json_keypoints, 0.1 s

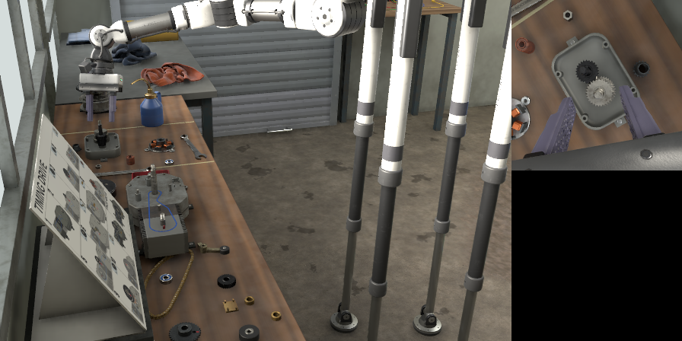R 878 -114 91, 4 37 -93, 100 -9 1, 51. Base. Camera 491 1485 690, -3 -90 -43, -100 3 0
{"arm": {"points": [873.2, -158.3, 202.1, 842.9, -110.8, 90.4, 913.1, -117.2, 90.9]}, "base": [0.0, 0.0, 0.000]}

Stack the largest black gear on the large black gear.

{"arm": {"points": [849.8, -143.5, 235.5, 819.7, -96.0, 123.8, 889.9, -102.5, 124.3]}}
